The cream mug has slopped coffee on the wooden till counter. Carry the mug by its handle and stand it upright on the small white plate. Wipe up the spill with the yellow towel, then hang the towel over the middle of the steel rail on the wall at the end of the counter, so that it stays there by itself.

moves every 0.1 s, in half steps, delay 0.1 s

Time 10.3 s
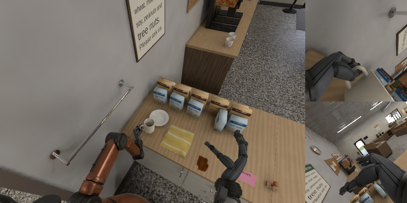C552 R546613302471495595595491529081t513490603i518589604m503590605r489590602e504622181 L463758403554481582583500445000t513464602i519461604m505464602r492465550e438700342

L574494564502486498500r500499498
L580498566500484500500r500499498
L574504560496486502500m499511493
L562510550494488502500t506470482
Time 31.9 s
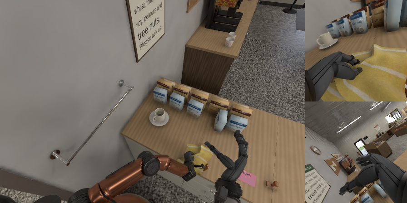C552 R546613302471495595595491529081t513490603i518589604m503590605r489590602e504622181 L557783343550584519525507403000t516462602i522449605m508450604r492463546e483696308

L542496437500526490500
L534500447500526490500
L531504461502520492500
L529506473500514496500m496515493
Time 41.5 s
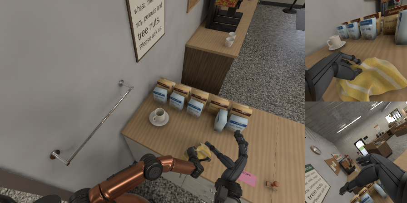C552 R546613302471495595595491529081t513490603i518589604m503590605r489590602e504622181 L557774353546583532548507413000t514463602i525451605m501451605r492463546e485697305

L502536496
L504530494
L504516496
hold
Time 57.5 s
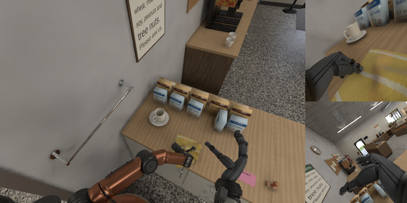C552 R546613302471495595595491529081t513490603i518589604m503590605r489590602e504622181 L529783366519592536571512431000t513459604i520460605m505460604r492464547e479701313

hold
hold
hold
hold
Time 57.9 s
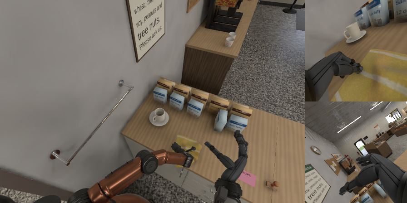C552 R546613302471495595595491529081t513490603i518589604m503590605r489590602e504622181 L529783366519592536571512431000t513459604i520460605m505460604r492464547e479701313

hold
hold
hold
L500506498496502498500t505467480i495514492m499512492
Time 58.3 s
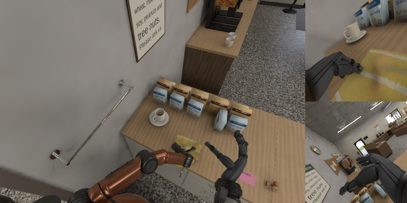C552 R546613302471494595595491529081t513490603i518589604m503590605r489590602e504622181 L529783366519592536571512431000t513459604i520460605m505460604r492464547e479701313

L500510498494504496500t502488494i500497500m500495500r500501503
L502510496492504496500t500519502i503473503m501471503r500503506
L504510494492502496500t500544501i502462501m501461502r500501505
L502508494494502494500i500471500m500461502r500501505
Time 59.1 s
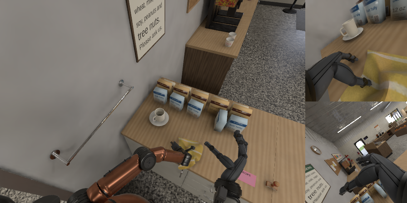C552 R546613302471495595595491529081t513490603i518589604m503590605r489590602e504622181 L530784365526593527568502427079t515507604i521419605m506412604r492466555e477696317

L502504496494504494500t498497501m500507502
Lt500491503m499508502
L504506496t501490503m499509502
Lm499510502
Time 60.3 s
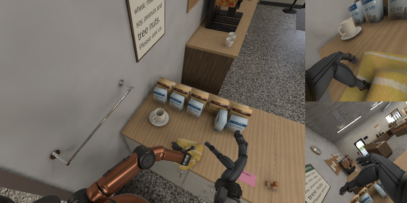C552 R545613302471494595595491529081t513490603i518589604m503590605r489590602e504622181 L531783364528593525567500426071t512503604i520419605m506419605r492466555e476695318

L504508494m497507500
L506510492
hold
Lm498505501
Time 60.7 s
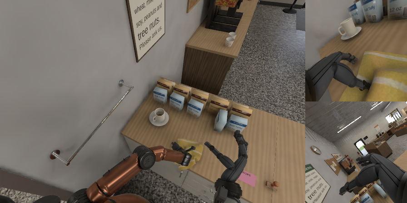C552 R545613302471495595595491529081t513490603i518589604m503590605r489590602e504622181 L532783364528593525567500426071t512503604i520419605m505420605r492466555e477695317

L504508494m498505501
L504508492m498504501
hold
L504510494
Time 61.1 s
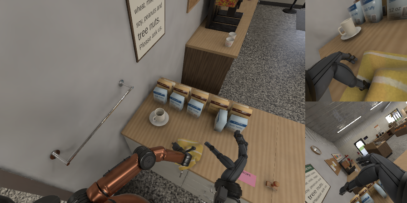C552 R545613302471495595595491529081t513490603i518589604m503590605r489590602e504622181 L532783363528593525567500426072t512503604i520419605m505419605r492466555e477695317

Lm498505501
L504510496498498500500
L504512496502496504500
L504514496504496504500
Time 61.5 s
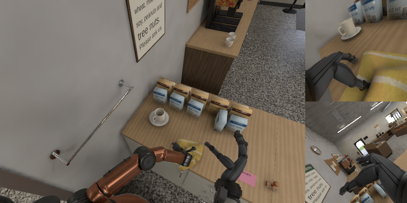C552 R545613302471495595595491529081t513490603i518589604m503590605r489590602e504622181 L532783363527593526568501427072t512503604i520419605m505418605r492466555e478697315

L502514494504498504500m499505501
L502512496
hold
hold
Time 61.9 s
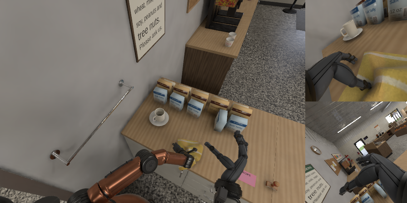C552 R545613302471494595595490529081t513490603i518589604m503590605r489590602e504622181 L533783363524592530569505428071t514503604i520419605m504420606r492466555e479699314

L502510496502498504500t498499500
L502506496506496506500m500502500
L500504496508494508500m501499499
L496504502506496508500m501496499
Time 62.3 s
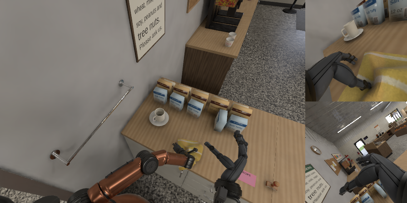C552 R545613302471494595595491529081t513490603i518589604m503590605r489590602e504622181 L533783363521592532570509429070t514503604i520419605m504423606r492466555e481701311

L488506510504498506500t497499501
L481506519
L477506523t497495501
L477508525t497494501
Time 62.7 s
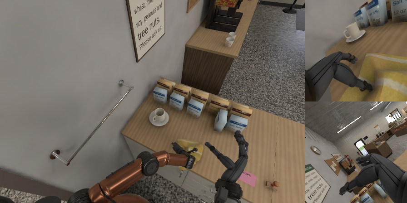C552 R546613302471494595595491529081t513490603i518589604m503590605r489590602e504622181 L530782365519592535571512431075t514507604i520419605m505419605r492466555e479700313

L477508525t496494501
L475506525t496493501
L475506523t496492501
L477508523
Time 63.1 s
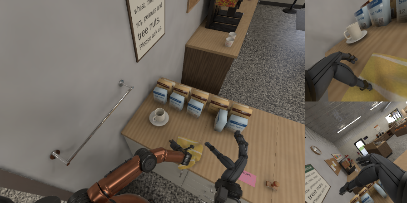C552 R546613302471494595595491529081t513490603i518589604m503590605r489590602e504622181 L526782370519592535571512431074t514505604i520419605m505419605r492466555e477698317

L479506523t495493500
L481504519
L486490512t495494500
L496476504
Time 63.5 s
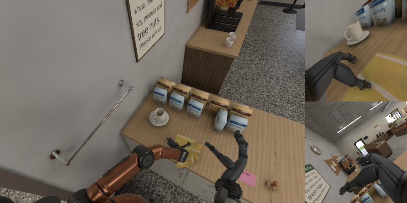C552 R546613302471494595595491529081t513490603i518589604m503590605r489590602e504622181 L522782374518592535571512431070t512501604i520419605m505419605r492466555e474696320

L508472494500500500500t499500500
L519478481498500498500t503504500
L531490471494498498500
L541502463492498496500t503503500
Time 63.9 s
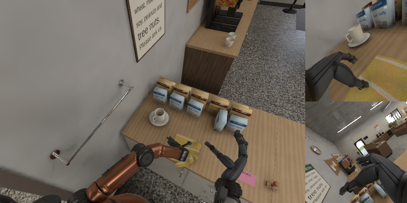C552 R546613302471494595595491529081t513490603i518589604m503590605r489590602e504622181 L524777372519592534571511431069t511500605i520419605m505419605r492466555e476694318

L537506465494500496500t501502500
L527504473496500498500
L514502486
L504500496
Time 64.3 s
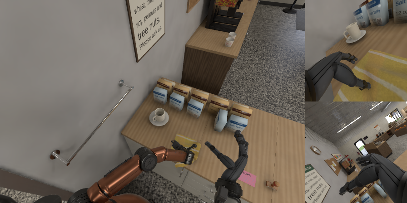C552 R546613302471495595595491529081t513490603i518589604m503590605r489590602e504622181 L532778365520593530572506431072t512503605i520419605m505419605r492466555e479697314

hold
hold
L498500502500506500500
L498500502500512498500
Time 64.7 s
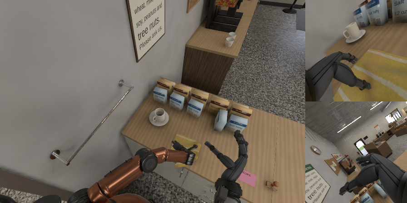C552 R546613302471495595595491529081t513490603i518589604m503590605r489590602e504622181 L532778365521593530571506430072t512503605i520419605m505419605r492466555e479696315

L496500502500520498500
L494500504500528500500
L492500504500532500500
L492500504500534500500
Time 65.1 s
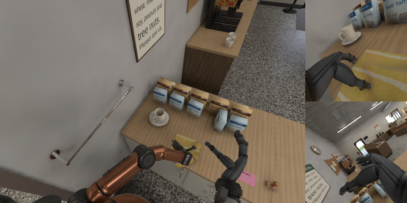C552 R546613302471495595595491529081t513490603i518589604m503590605r489590602e504622181 L531779366527593525556506417072t512503605i520419605m505419605r492466555e475690319

L492500504500536500500
L492500504498538498500
L492500504498536498500
L492500504500536498500
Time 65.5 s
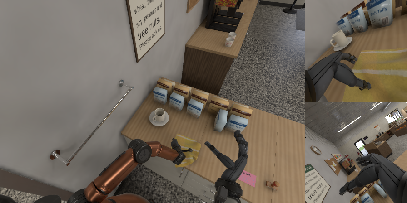C552 R546613302471494595595491529081t513490603i518589604m503590605r489590602e504622181 L530779367533593517534506406072t512503605i520419605m505419605r492466555e470683324

L492500504500538500500
L492502504500536500500
L494500506500536498500
L494500506500536498500
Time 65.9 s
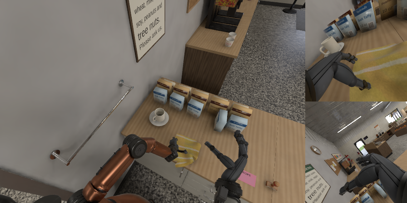C552 R546613302471495595595491529081t513490603i518589604m503590605r489590602e504622181 L528779367536593508507506400072t512503605i520419605m505419605r492466555e464680328

L494500506500536500500
L492502504500536500500
L494500504500534498500
L494500504500532498500
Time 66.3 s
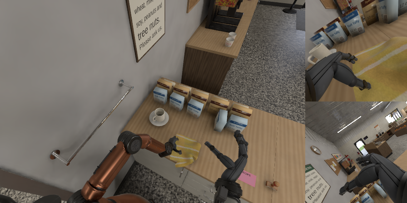C552 R546613302471495595595491529081t513490603i518589604m503590605r489590602e504622181 L527779368538593498480506402072t512503605i520419605m505419605r492466555e457679333

L496504504500526498500
L498510502500518500500
L498516500
L500516500500502500500
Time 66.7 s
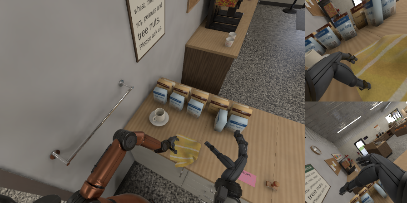C552 R546613302471495595595491529081t513490603i518589604m503590605r489590602e504622181 L526781368537593492463507407072t512503605i520419605m505419605r492466555e453682335

L500516500
L500514500
hold
Lt499498500
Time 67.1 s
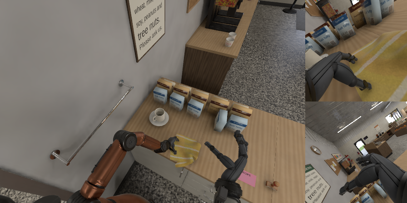C552 R545613302471494595595490529081t513490603i518589604m503590605r489590602e504622181 L526783369537592492463507407073t514504604i520419605m505419605r492466555e453684336

L500510496500500500500t498498500
L500510496
Lt498496500i500501500
L502510496500502500500t499483501i500508501m500508500r500500499
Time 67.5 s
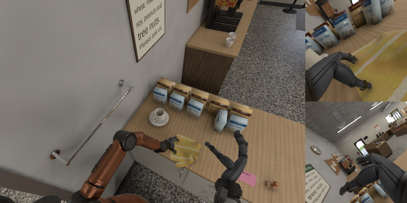C552 R545613302471495595595491529081t513490603i518589604m503590605r489590602e504622181 L526783369537592491463506407073t514504604i520419605m505418605r492466555e453684336

L502510498498502500500t500468499i499516501m500516499r500500497
Lt501457493i499521499m500522497
Lt500463490i499519497m499520496
Lt500478491i500518496m499519497r500500498
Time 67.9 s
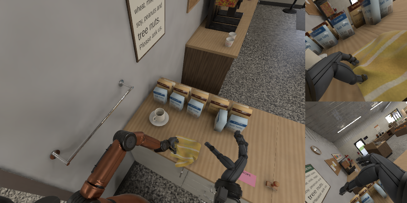C552 R546613302471494595595491529081t513490603i518589604m503590605r489590602e504622181 L526783369537592490462505408020t515469602i519438605m506436603r492466553e453684336

Lt500493497r500500498
L498504496500498500500t499506503i500502500m500502502r500500499
Lt498516505i500495501m500495503r500500502
L500506496500500500500t497527506i501486501m500486503r500500504
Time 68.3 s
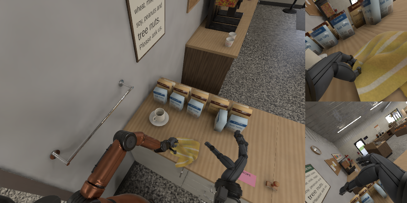C552 R546613302471494595595491529081t513490603i518589604m503590605r489590602e504622181 L526783369537592491463506407003t515463599i519447604m505446602r492466551e453684336

L500506498500500500500t498520504i501491501m500490503r500500504
Lt498516502i501493501m500488503
L498508498500498500500i500500501m500494502
Li500501500m500495502
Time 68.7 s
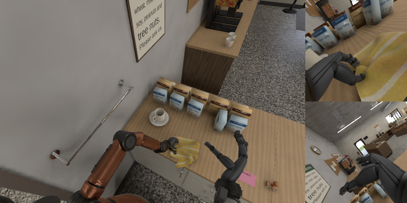C552 R545613302471494595595491529081t513490603i518589604m503590605r489590602e504622181 L526783369538592492463507407035t515483604i520435605m505436604r492466555e453684336

L498510496502500500500t497501501i500504500m500502502
L498510496502500500500t498498501m500504501
Lt498495500i500505500m500505500
L500512496502498500500t498498500i500501500
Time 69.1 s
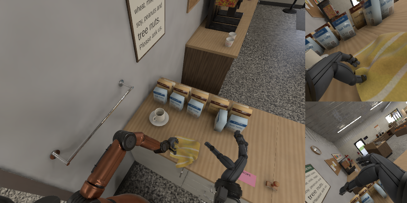C552 R545613302471494595595491529081t513490603i518589604m503590605r489590602e504622181 L526783369538592493463508407034t515484605i520439605m506436606r492466556e452684336

Lt499486497i499507499m500508498r500500499
L500512496502498500500t500473491i498513496m499514495r500500497
L498512498504498498500t502465485i498519494m499518493
L498508498504498498500i499515495m499515495
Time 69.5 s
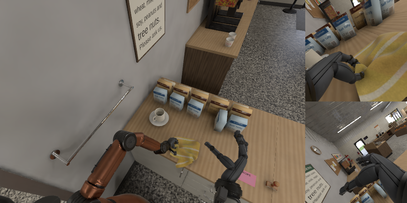C552 R546613302471495595595491529081t513490603i518589604m503590605r489590602e504622181 L526784369539592496464511407004t515465600i519449603m505447602r492466554e452686336

L498506498504498498500t502481490i499513496r500500498
Lt502480489i498514495m499510497r500500498
Lt502479488i498515494m500511496r500500498
L498506498500498500500t502478488i498516494m500512496r500500498
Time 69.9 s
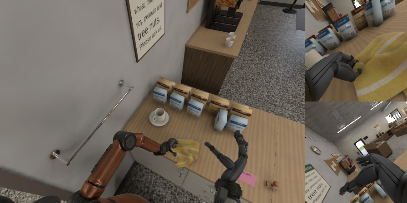C552 R545613302471494595595491529081t513490603i518589604m503590605r489590602e504622181 L526784369540591498466514407000t515463600i519450604m504452602r492466551e452686336

Lt502477487r500500498
Lt501476486i496516493m498513494r500500498
Lt501475486i495517493r500499498
Lm498513494
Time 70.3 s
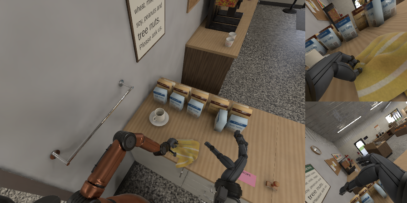C552 R545613302471494595595491529081t513490603i518589604m503590605r489590602e504622181 L526783369541591499466514407000t516464601i522451604m506453603r492466549e452686336

Lm499513494
Lt501474485m499513494r500499499
Li495518492
Lm500512494
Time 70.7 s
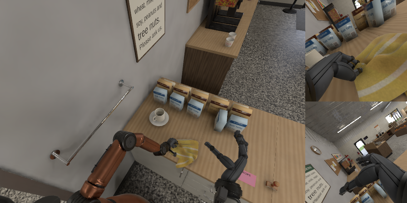C552 R545613302471494595595491529081t513490603i518589604m503590605r489590602e504622181 L526784369540591499466514407000t517464602i522451605m507455602r492464547e452686336

Lt500473484
Lm497513494
L500508498
Li495519491
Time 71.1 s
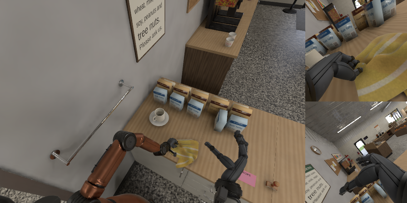C552 R546613302471494595595491529081t513490603i518589604m503590605r489590602e504622181 L526783369541591499466514407000t517464602i522452605m505455603r492464547e452686336

Lm499513493
hold
Lt501473484i499520491
L498508496
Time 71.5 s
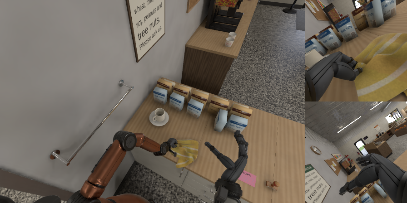C552 R546613302471494595595491529081t513490603i518589604m503590605r489590602e504622181 L526783369541591499466514407000t516463602i516451605m505456602r492464547e452686336

L502496496
L508478494
L518448493t501472483
L522422491
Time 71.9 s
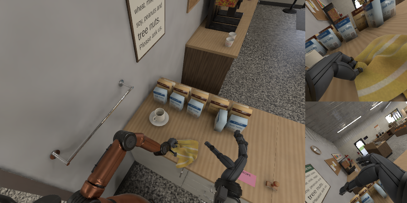C552 R546613303471495595595491529081t513490603i518589604m503590605r489590602e504622181 L528778368540591499466514407000t517463602i518452606m504456603r492464547e453681335

L526404489
L528396489
L530390489500500502500m500513493
L530392487e511416454
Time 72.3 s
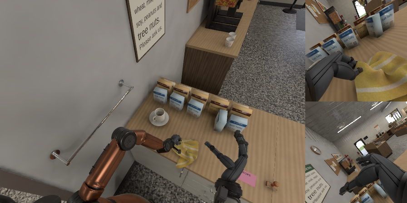C552 R546613302471495595595491529081t513490603i518589604m503590605r489590602e504622181 L533759366540591499466514407000t517463602i518451606m504456603r492464547e456662328

L528390487502500502500e508422450
L526392489
L524392489502500504500m501512493
L524390489502500504500
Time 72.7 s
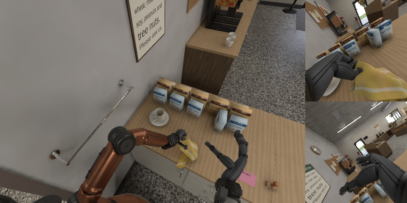C552 R546613302471495595595491529081t513490603i518589604m503590605r489590602e504623181 L539736363539592499466514407000t517463602i518451606m503457603r492464547e459646315

L526390489502500502500e502446442
L524394489502500502500e479462477
L520396489502500504500
L520396489502500506500i498521491
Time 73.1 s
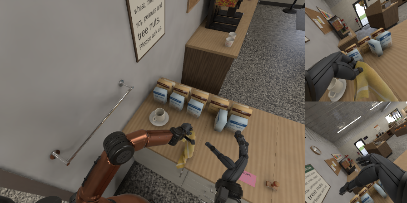C552 R546613302471495595595491529081t513490603i518589604m503590605r489590602e504622181 L545709361537593501465515407000t517463602i518451606m504457603r492464547e456636308

L524392487
L524392487500500504500i497521490
L522398489502500504500t500471482
L518408491m500512493
